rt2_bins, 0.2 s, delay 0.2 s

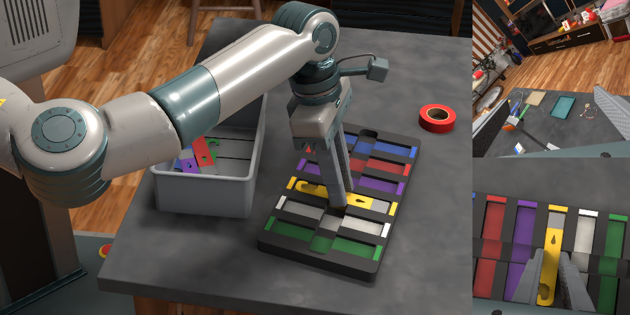R 540 308 30, 23 14 -96, 50 -87 -1, 23. L 473 441 449, 94 1 -34, -15 -89 -43, 128. Camera 1078 -298 738, -62 47 -63, 62 79 -1

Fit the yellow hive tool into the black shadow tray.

0 128 128 128 128 128 128 255 128 128 128 128 128 128 0
